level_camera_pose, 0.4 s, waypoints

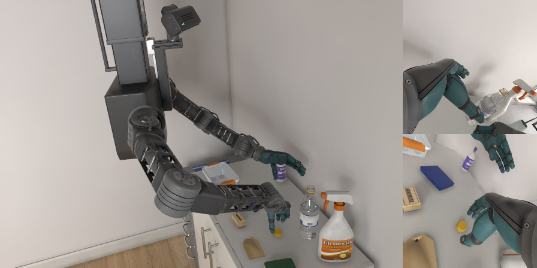R 195 896 1024, 0 100 0, 55 0 84, 56, tips 15 11 124, 23 82 126, 6 82 126, -10 40 66. L 268 771 1160, 28 34 -90, -96 0 -29, 96, tips 15 12 123, 21 -106 124, 4 -106 125, -12 -107 121. Base. Camera 955, -4 44 90, 100 9 0
R549724506500600500555500584056t500500500i500500500m500500500r500500500 L567693540528534410404500471096t500500500i500500500m500500500r500500500 B500500500

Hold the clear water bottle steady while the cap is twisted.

R549728507500600500555501584033t500513500i500489500m500488500 Lm500501500
